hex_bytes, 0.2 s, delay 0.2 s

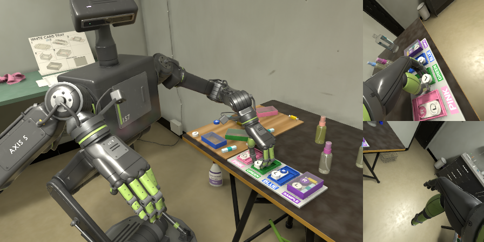R -120 371 429, 0 100 0, 85 0 -53, 96, tips 15 -12 123, 21 106 124, 4 106 125, -13 107 122, -28 104 102. L 223 588 826, 0 100 1, -61 -1 79, 21, tips 15 -28 124, 24 -65 126, 7 -62 124, -9 -40 60, -21 -40 54. Base. Camera 620, -4 44 90, 100 8 0

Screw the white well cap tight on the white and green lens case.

8028048018008008000008008008008008008008008008008008008008008008008037F38028087FAC39F187FE80B80C80A81380280A80E7FF80B7FD7F0800800800800800800
